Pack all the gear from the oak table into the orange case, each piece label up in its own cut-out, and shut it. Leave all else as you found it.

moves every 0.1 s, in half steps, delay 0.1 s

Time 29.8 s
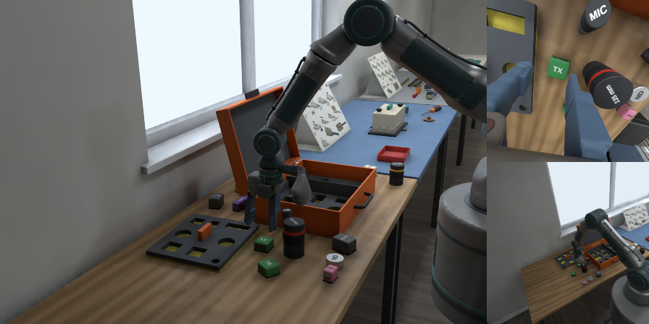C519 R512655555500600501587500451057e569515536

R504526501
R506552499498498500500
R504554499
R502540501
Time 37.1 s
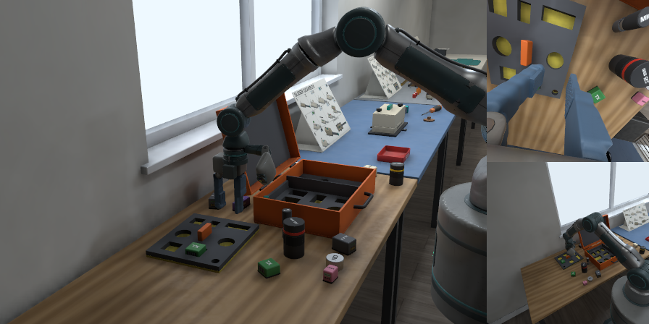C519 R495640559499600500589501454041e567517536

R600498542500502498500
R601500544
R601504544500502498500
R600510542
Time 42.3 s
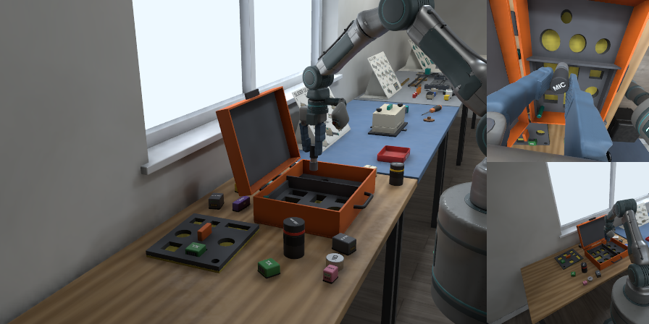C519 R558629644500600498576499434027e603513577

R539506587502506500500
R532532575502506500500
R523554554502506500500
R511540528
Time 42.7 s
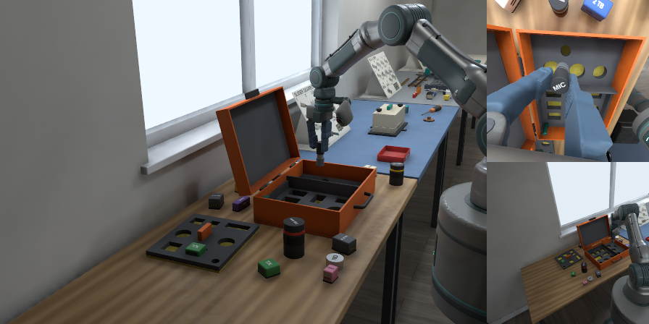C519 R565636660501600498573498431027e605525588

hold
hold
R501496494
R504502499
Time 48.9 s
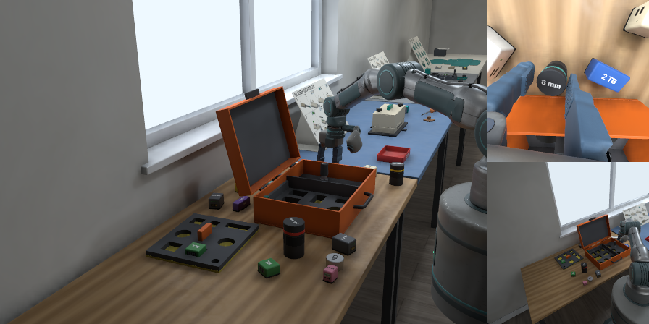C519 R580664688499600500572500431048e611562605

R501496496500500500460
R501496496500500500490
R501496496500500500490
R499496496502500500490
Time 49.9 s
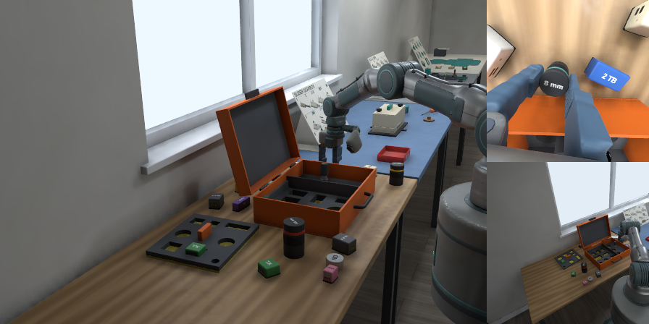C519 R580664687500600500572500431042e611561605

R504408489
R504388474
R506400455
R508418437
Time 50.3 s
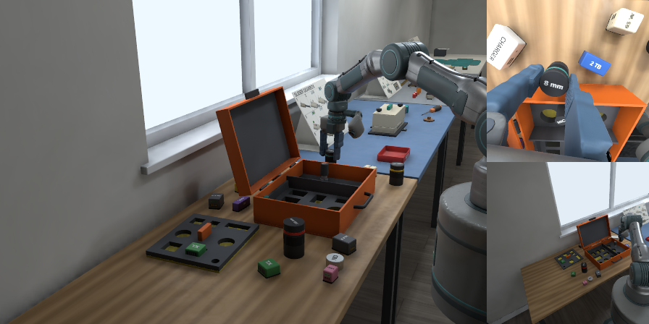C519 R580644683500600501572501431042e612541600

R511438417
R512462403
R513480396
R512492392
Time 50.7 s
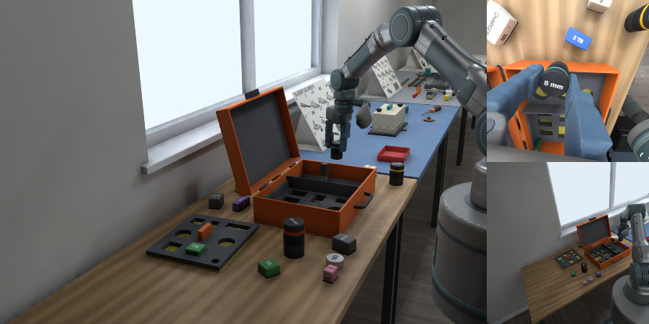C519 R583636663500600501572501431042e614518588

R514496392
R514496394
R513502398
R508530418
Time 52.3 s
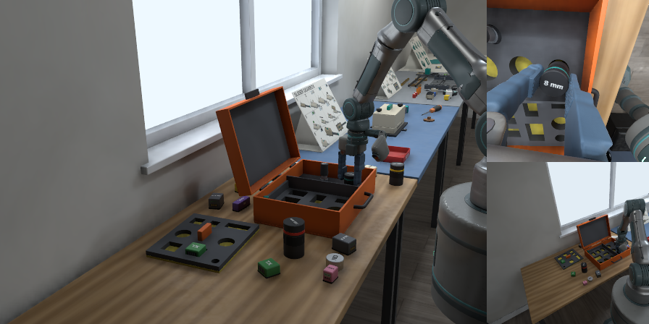C519 R588655634501600500572499431042e612513583

R500524498
R500530498
R500518498
hold
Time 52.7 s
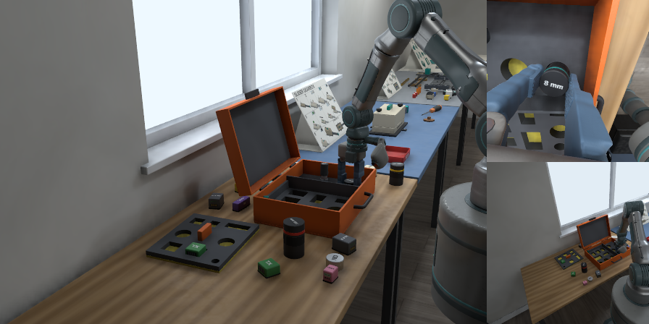C519 R588661635501600500572499431042e611517585

R501498496
hold
R501500496500500500510
R499500496500500500508
hold
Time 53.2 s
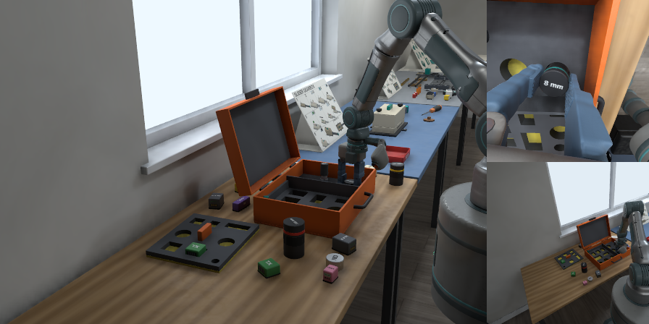C519 R588661634501600501572500431042e611517585

hold
R501494498
R503484497
R505470495500502500500
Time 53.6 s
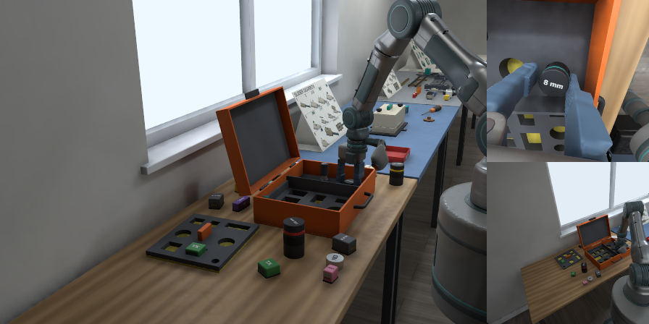C519 R588661634501600500572499431050e611516585

R503450495500508500500
R501438498500518500500
R502442508500526500500
R502458516500532500497
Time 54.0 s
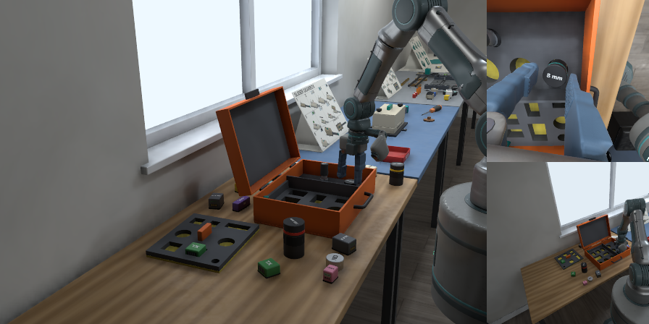C519 R589650634501600500565500424050e614509580

R502472526500536500500
R503478530500536500500
R504482534500534502500
R502486536500534502500
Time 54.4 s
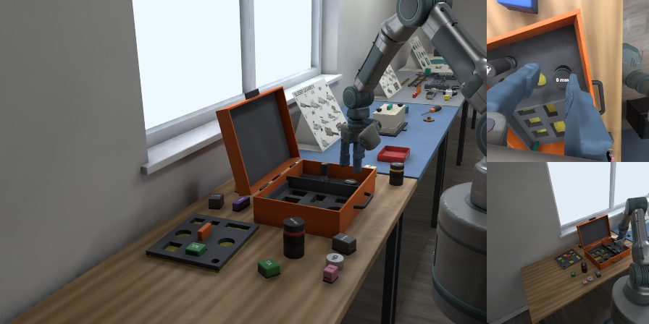C519 R589644641501600500543499410047e615510581

R502490536500536500500
R502492536502536500500
R504492536502534501500
R504494536502534501500
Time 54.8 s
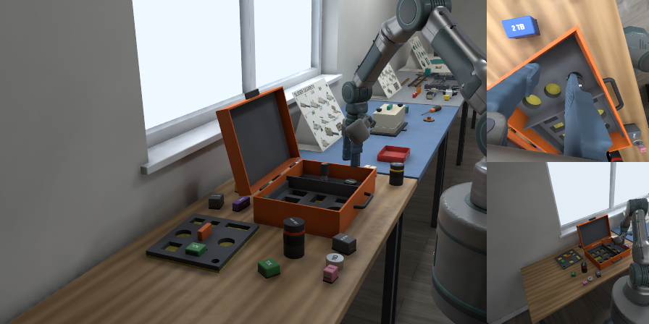C519 R590643649501600500517500401047e616513585

R504496536500536500500
R502496536500536500500
R502498536502534501500
R503498538502534501500
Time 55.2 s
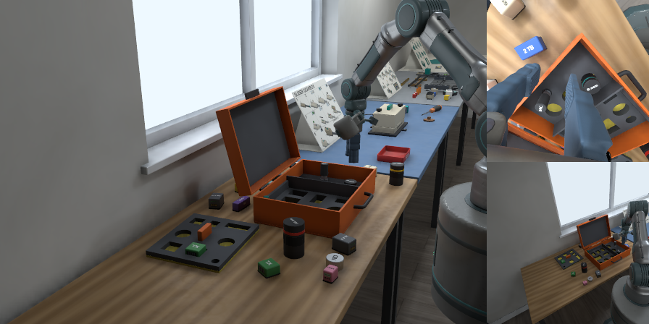C519 R590642658501600499489499401047e617518589

R505500538500536500500
R502500536500536500500
R502502534502534501500
R502504536502534501500
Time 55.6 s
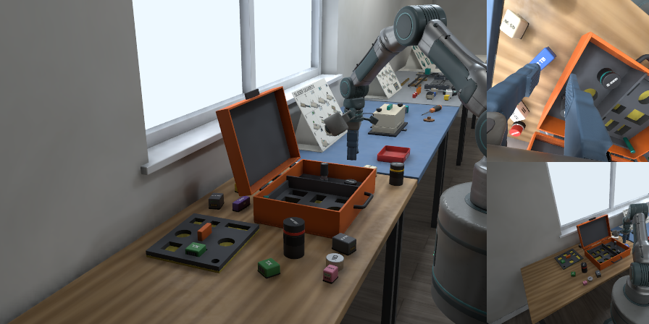C519 R591643667500600499463500407047e617524593

R504508534502534500500
R504512534502536500500
R503516530500536502500
R502522528500534502500
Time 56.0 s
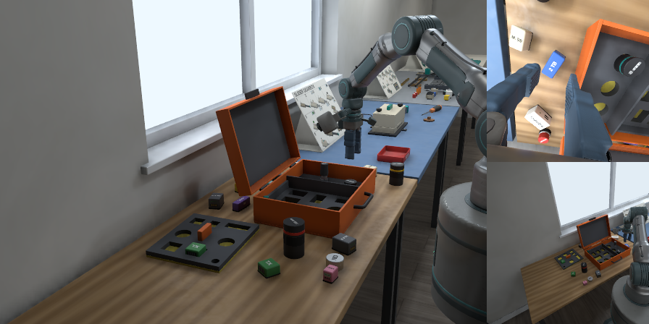C519 R591646675501600499439500421047e617532598

R501528520502534501500
R500528510502532501500
R501516504502520500500
hold
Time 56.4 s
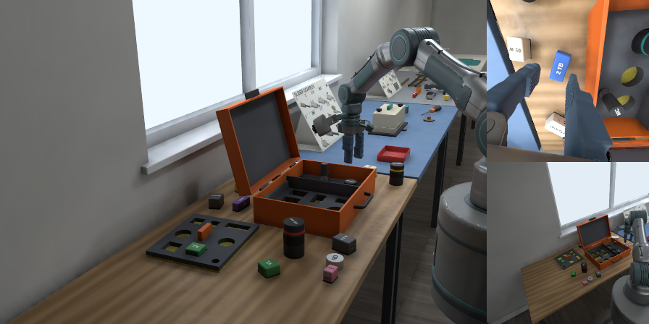C519 R592652679500600500422499438047e617539601

hold
hold
hold
R501526494
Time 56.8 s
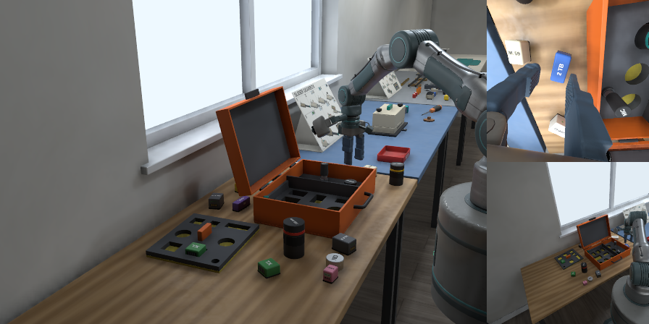C519 R592652679500600500421500439047e617539601

R502554491500498502500
R503556493
R501540496
R499526496
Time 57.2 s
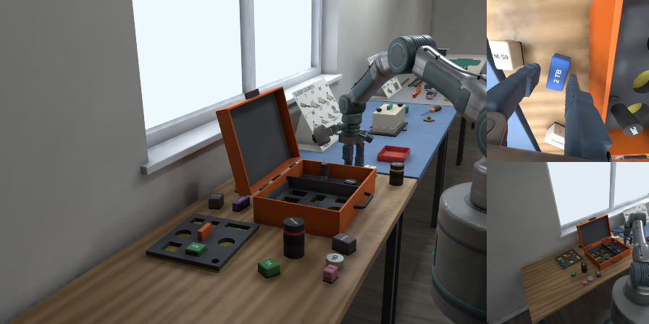C519 R592663679499600500422499438047e617545603

R500516498
R501506498
hold
hold
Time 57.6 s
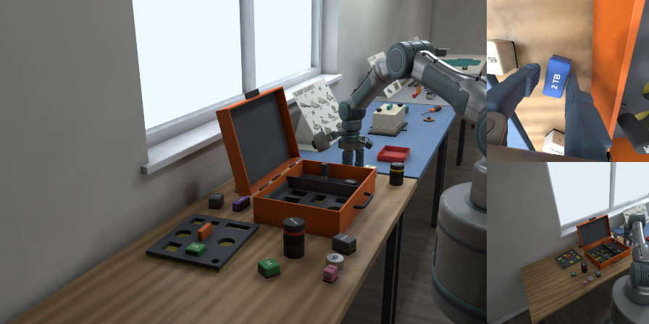C519 R592666678499600500422499438047e616547603

R500496498500500500460
R500496498500500500460
R501496498500500500460
R501496498500500500463
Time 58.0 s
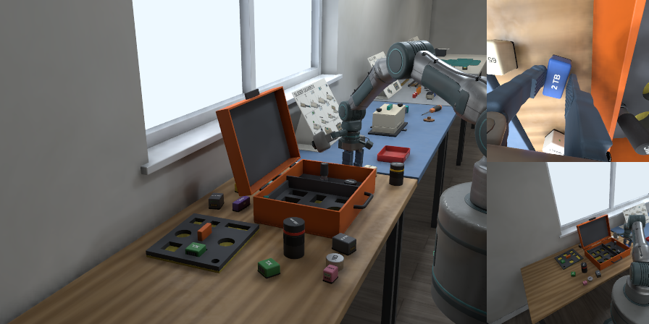C519 R592666678499600500422499438033e616547603

hold
hold
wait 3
R499454496500510500500
R499410494500522500500
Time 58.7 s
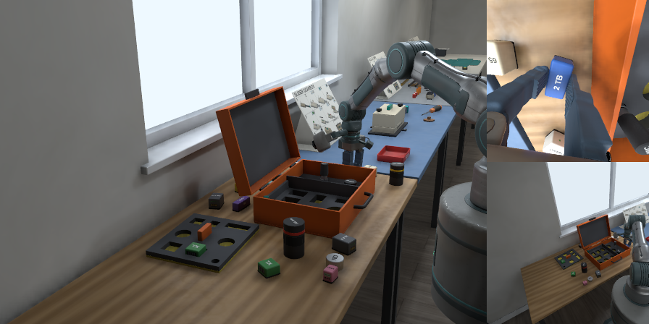C519 R592663678499600500420499440033e617545603

R495390489500530500500
R492398481500534500500
R481404474500534500500
R470412462500534500500
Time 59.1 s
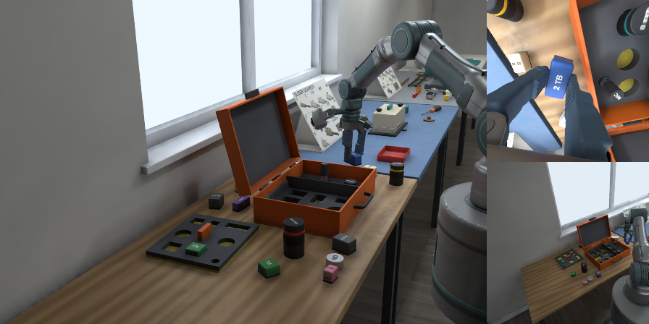C519 R590641675499600501408499462033e617529596

R458434444498534500500
R447456430498534500500
R439478424500534500500
R438492420500534500500
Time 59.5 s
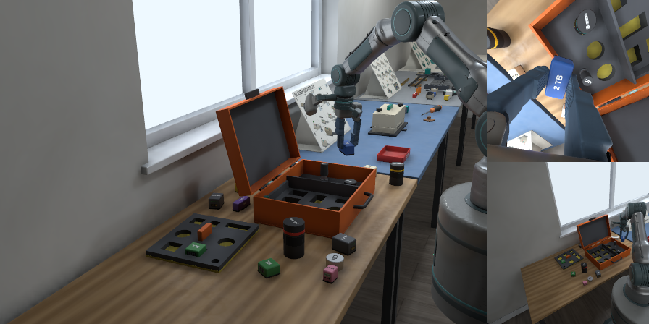C519 R579631662499600501401499488033e612517586

R438498418498536500500
R438496418499536502500
R440496418500534502500
R440500420500534500500
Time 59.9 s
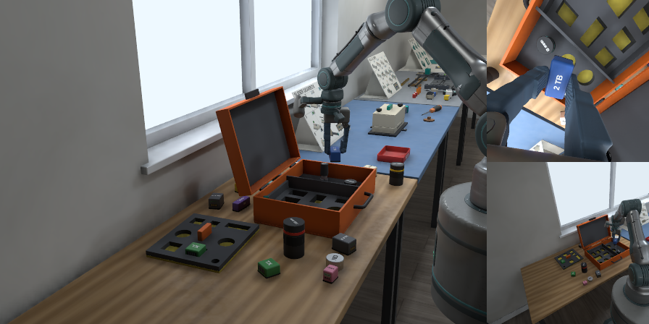C519 R565631644499600501401499515033e606511577

R441514423498534500500
R447534430498534500500
R461560449499534502500
R478574466499532502500
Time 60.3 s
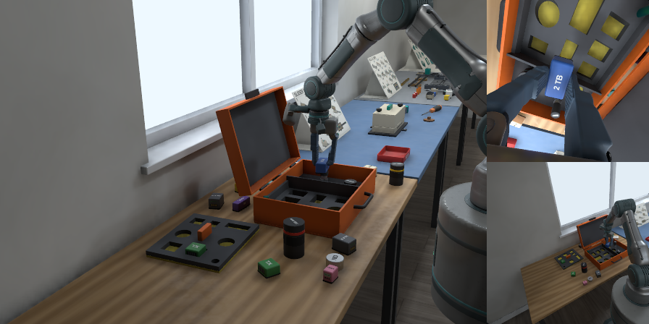C519 R554639630499600501409499540033e598512573

R492550485500520502500
R499514494
hold
R501496498500500500500
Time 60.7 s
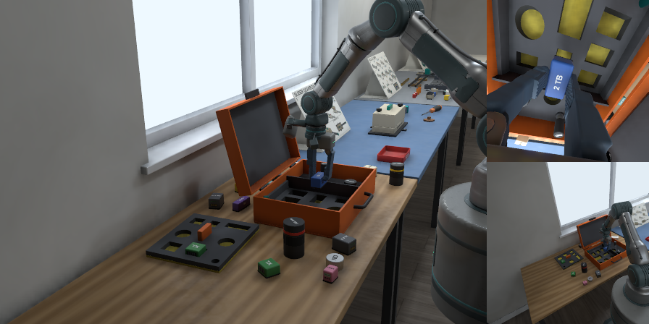C519 R552646628499600501413498548033e596514574

hold
hold
hold
R502498500
hold
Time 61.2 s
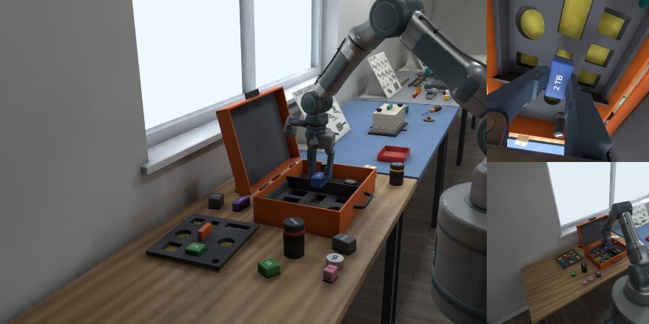C519 R552646629499600501413499549033e596515574

hold
hold
R498522490
R497546486
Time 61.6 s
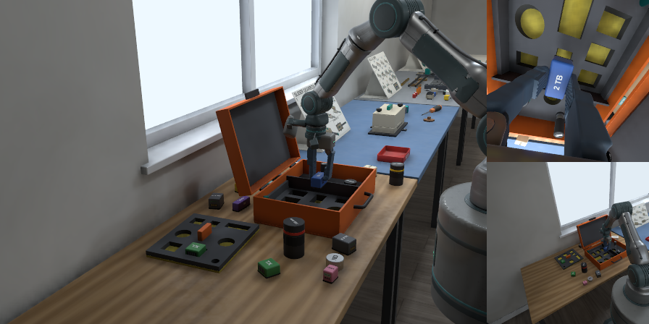C519 R552648628499600500413499549033e595516575

R497548488
R501532496
R501520498
R501518498
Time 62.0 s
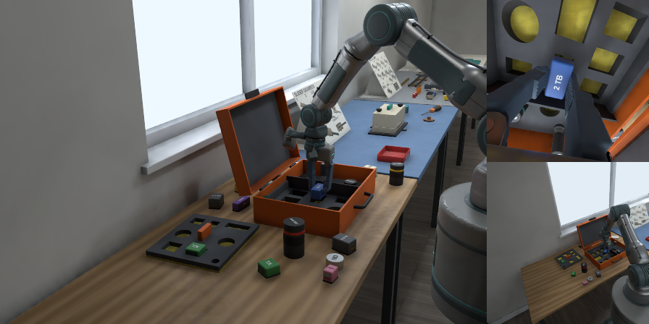C519 R552657627499600500413499549033e593521577

R501524498
R501530498
R500518498
R500504498
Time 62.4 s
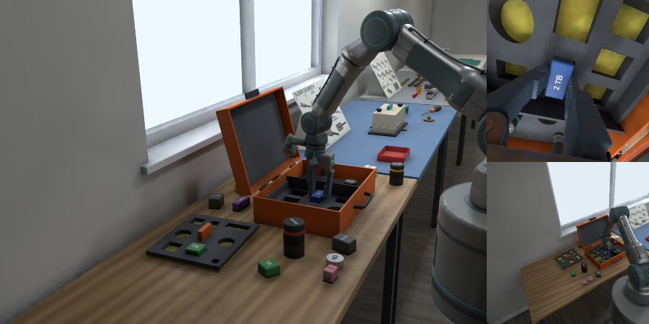C519 R552663627499600500413499549033e591524579

hold
hold
R501498498500500498510
R501498498500500498508
hold
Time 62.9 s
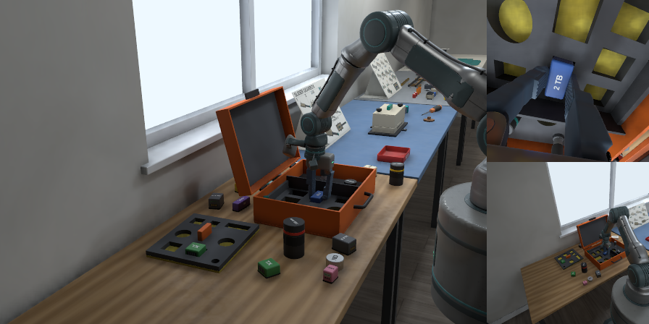C519 R552663627500600500413499548033e591525579

hold
R501496498
R500484498
R499468502
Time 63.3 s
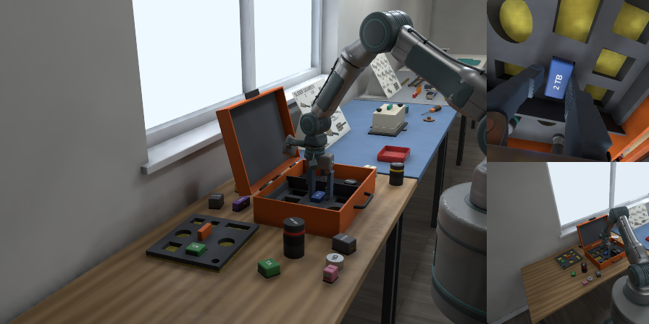C519 R552663627500600500413500549041e591524578

R507438511502502500500
R522418524503506497500
R542424546505508495500
R559448566505508495503
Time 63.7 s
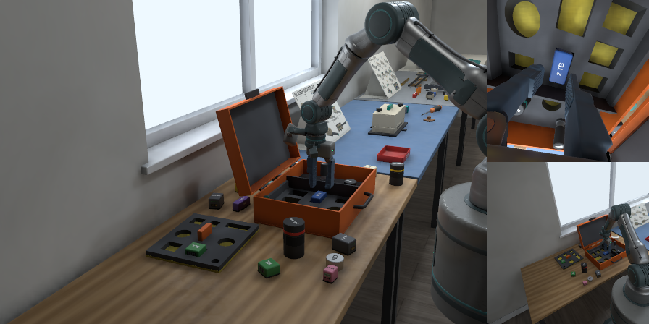C519 R555649631501600502414500551041e597516576

R568468579505508495500
R571480582505508495500
R571486582507508494500
R570490580507508494500
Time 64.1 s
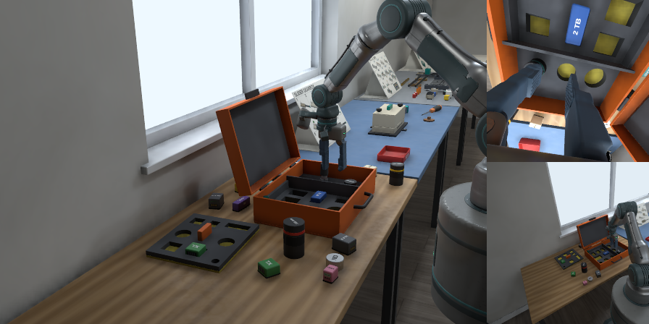C519 R570643649505600505417501556044e605518583

R570494580507508494500
R571498582507508494500
R571498582509508494500
R570498580509508494500
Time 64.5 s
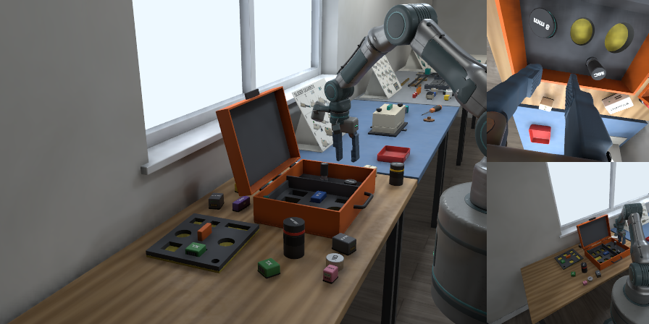C519 R585643668509599509421502561044e612524591

R570498580507508494500
R570500580507508496500
R570506580509508496500
R568514579509508494500
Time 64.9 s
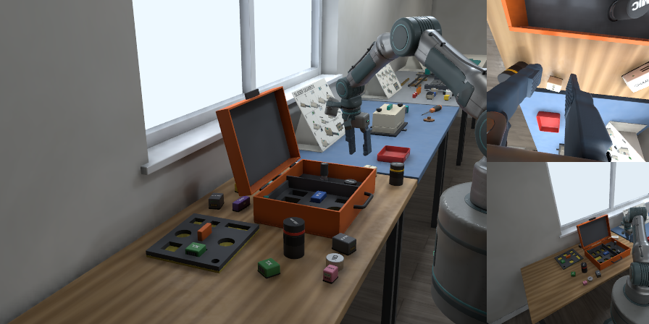C519 R600643686513598512425501566044e619534599

R562530572509508494500
R551542562509508496500
R531530536
hold
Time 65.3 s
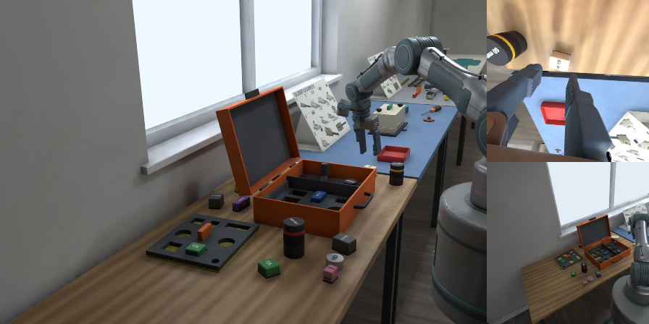C519 R613651701517597516429501571044e623549606

hold
R499496494
hold
hold
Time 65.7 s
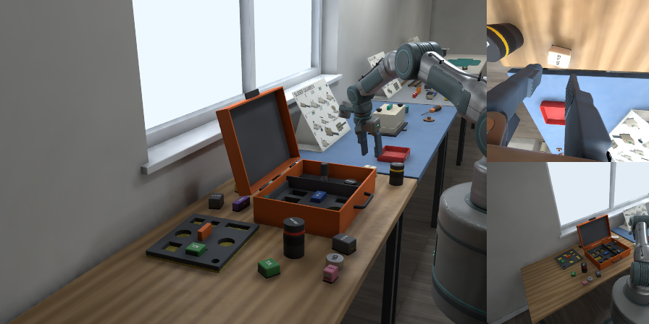C519 R613651701517597517429500570044e623548606

R503496497501516504500
R505496495502530508500
R504498493502534510500
R504498493500534510500
